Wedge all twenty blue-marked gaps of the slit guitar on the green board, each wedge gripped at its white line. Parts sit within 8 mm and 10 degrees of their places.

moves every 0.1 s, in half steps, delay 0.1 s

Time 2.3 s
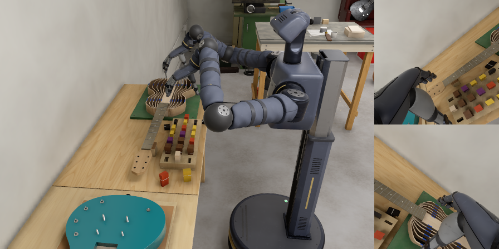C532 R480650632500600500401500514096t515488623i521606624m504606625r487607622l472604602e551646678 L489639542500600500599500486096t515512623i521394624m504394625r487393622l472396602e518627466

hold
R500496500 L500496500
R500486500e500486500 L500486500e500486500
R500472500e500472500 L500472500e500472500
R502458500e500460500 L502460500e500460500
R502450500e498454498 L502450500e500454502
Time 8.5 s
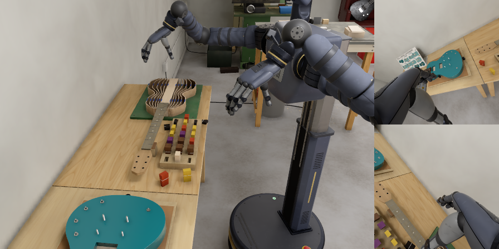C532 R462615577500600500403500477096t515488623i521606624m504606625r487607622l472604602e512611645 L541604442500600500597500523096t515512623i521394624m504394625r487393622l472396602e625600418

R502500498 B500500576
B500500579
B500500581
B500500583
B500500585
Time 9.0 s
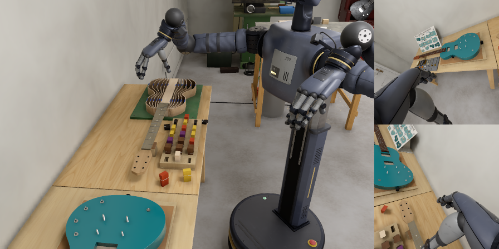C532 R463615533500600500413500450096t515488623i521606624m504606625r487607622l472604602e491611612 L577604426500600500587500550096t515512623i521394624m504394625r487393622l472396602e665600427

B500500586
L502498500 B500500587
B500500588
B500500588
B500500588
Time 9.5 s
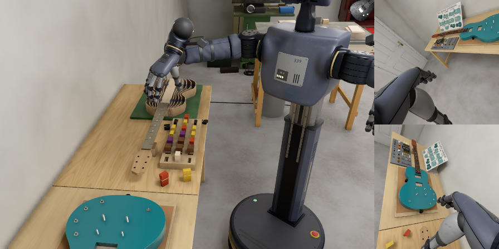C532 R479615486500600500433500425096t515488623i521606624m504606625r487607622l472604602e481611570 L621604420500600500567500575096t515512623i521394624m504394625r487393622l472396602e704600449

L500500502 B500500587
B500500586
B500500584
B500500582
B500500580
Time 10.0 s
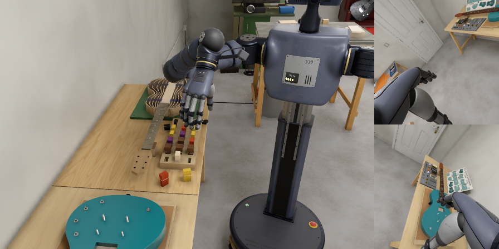C532 R509615446500600500461500408096t515488623i521606624m504606625r487607622l472604602e484611527 L664604429500600500540500592096t515512623i521394624m504394625r487393622l472396602e734600483

B500500578
B500500575
B500500571
B500500567
B500500563
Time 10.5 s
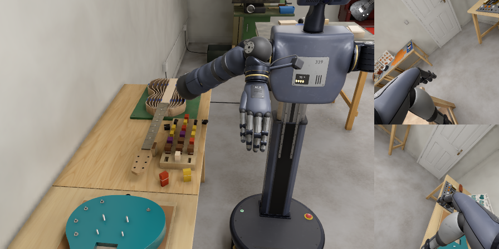C532 R545615421500600500488500401096t515488623i521606624m504606625r487607622l472604602e498611491 L699604448500600500512500599096t515512623i521394624m504394625r487393622l472396602e750600519

L498500500 B500500560
R498498500 B500500555
B500500550
R498500500 B500500545
L498498498 B500500541
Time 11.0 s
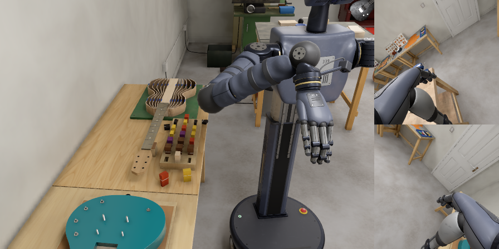C532 R574615410500600500508500400096t515488623i521606624m504606625r487607622l472604602e515611467 L719604467500600500492500600096t515512623i521394624m504394625r487393622l472396602e756600549

R496500500 B500500535
B500500529
L498500500 B500500524
B500500518
R496500500 L498500498 B500500512
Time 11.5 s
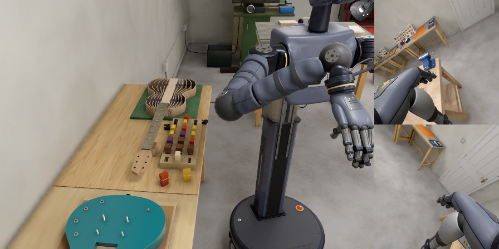C532 R595615405500600500522500402096t515488623i521606624m504606625r487607622l472604602e527611456 L731604482500600500478500598096t515512623i521394624m504394625r487393622l472396602e756600566

B500500506
R498500500 B497500502
B487500500
B474500500
B460500500
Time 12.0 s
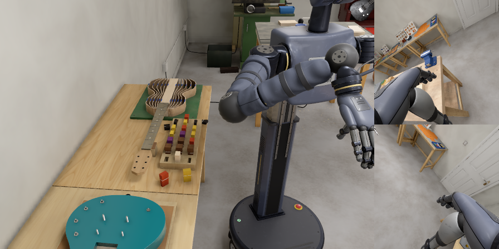C532 R598616406500600501524500403096t515488623i521606624m504606625r487607622l472604602e529611456 L732605485500600501476499597096t515512623i521394624m504394625r487393622l472396602e755600571

B450500500
B442500500
B439500500
B438500500
B442500500
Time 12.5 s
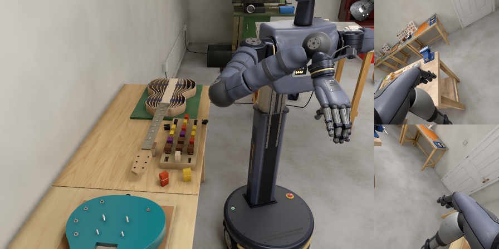C532 R591615433500600500524500403096t515488623i521606624m504606625r487607622l472604602e522611482 L725604513500600500476500597096t515512623i521394624m504394625r487393622l472396602e749600597

B448500500
B458500500
B470500500
B485500500
B496500497
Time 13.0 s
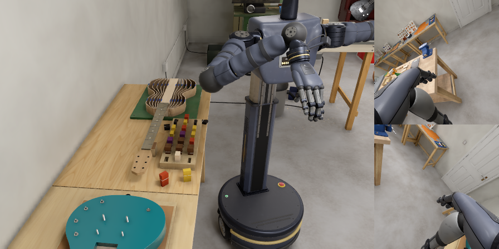C532 R585614459500600499524499403096t515488623i521606624m504606625r487607622l472604602e516611506 L719604539500600499476501597096t515512623i521394624m504394625r487393622l472396602e743600622

B501500489
B501500479
R496500502 L496498500 B500500468
B500500458
R494498505 B500500449
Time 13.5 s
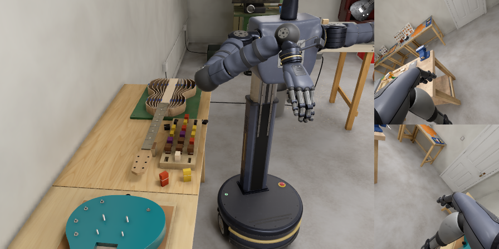C532 R577615459500600500519500402096t515488623i521606624m504606625r487607622l472604602e510611512 L715605531500600500481500598096t515512623i521394624m504394625r487393622l472396602e743600615

B500500442
R498502496 L499502494 B500500435
B500500429
B500500424
B500500421
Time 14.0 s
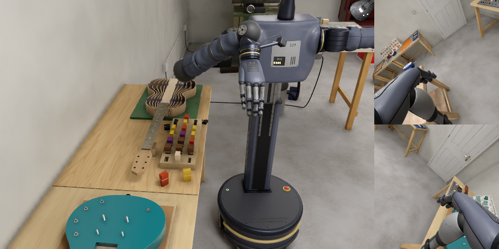C532 R547615467500600500500500400096t515488623i521606624m504606625r487607622l472604602e490611535 L697605511500600500501500600096t515512623i521394624m504394625r487393622l472396602e740600583

L498498502 B500500419
B500500419
B500500419
L500500500 B500500421
B500500425
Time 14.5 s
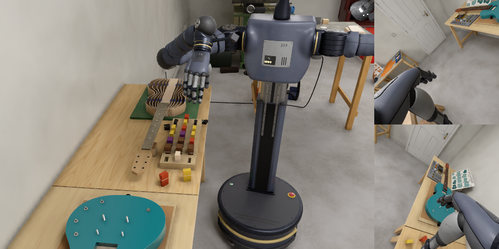C532 R507615490500600500470500405096t515488623i521606624m504606625r487607622l472604602e472611572 L663604488500600500530500595096t515512623i521394624m504394625r487393622l472396602e725600544

B500500431
B500500437
B500500444
L504500500 B500500452
B500500461
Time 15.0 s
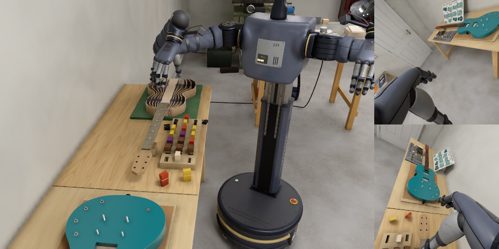C532 R477615521500600500445500416096t515488623i521606624m504606625r487607622l472604602e467611605 L626604476500600500555500583096t515512623i521394624m504394625r487393622l472396602e704600515

R502500498 B500500471
L502500502 B500500482
B500500492
R504498498 L504500500
L504500500
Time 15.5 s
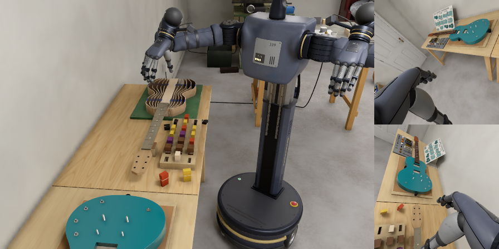C532 R469615533500600500437500422096t515488623i521606624m504606625r487607622l472604602e467611618 L613604474500600500563500578096t515512623i521394624m504394625r487393622l472396602e695600506

hold
hold
hold
hold
Ri498500500m500488501r500494501l500499500
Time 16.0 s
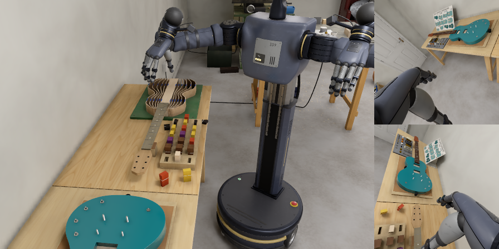C532 R469615533500600500437500422096t515488623i521606624m504606625r487607622l472604602e467611617 L614604474500600500563500578096t515512623i521394624m504394625r487393622l472396602e695600506

Ri496500500m500457488r500467498l502482507
Ri495500500m502441464r502438474l505451500
Rm502455454r502444453l507437475
Ri498500500m502479465r503468451l505455455
Rm501495484l503483458
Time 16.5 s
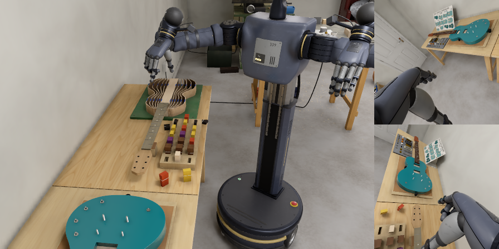C532 R469615533500600500437500422073t515488623i516605624m505548594r489547598l476556603e467611617 L614604474500600500563500578096t515512623i521394624m504394625r487393622l472396602e695600506

Rm500498493r500499490l500499479
Rm500500495l501500496
Rr501500498l501500498
R502504500500500498500
R506512497497498492500r500500498
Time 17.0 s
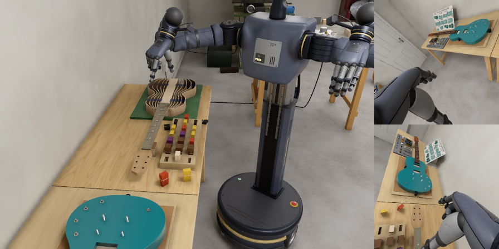C532 R469615533500600500437500422072t515488623i516605624m506544575r490540569l479538562e467611617 L614604474500600500563500578096t515512623i521394624m504394625r487393622l472396602e695600506

R511522495495498489500r500500498e499508510
R517530494494498483500e498512518
R526536495493498477500e498518522
R530542495490498469500r500501499e499524528
R536548494488500463500e500524532
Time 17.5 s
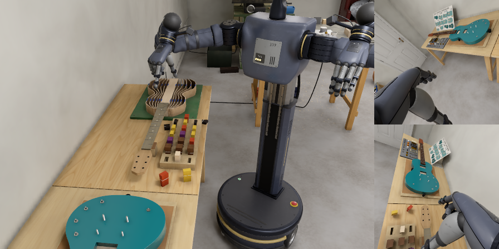C532 R474621532513599496439505421072t515488623i516605624m506544574r490540567l479539560e466614621 L614604474500600500563500578096t515512623i521394624m504394625r487393622l472396602e695600506

R544550497487502457500e500524538
R550548500488504449500e502530540
R555546502487508441500e503528548
R559540503489514435500e506528550
R561528501488518429500e508528549
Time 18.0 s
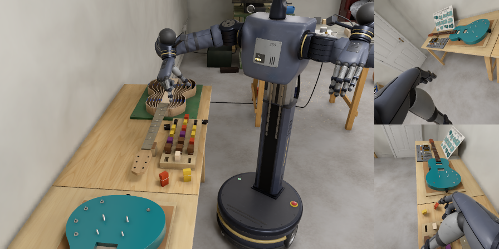C532 R488634530552584485442522421072t515488623i516605624m506544574r490540566l479539560e467621631 L614604474500600500563500578096t515512623i521394624m504394625r487393622l472396602e695600506

R560510495489524419500e507522547
R555490486490530411500e508520537
R547466471493534400500e507518523
R535446456496538390500e507520505
R518430442499540381500e505520489
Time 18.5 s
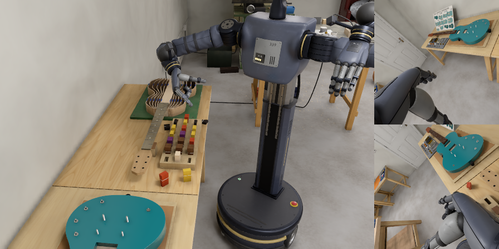C532 R504632527589523462456557431072t515488623i516605624m506544574r490540566l479539560e469627641 L614604474500600500563500578096t515512623i521394624m504394625r487393622l472396602e695600506

R499422434504540375500e505522475
R476428430509538366500e506524467
R456444432512536360500e508526463
R438472434518534357500e508524463
R429502440522532355500e508520461
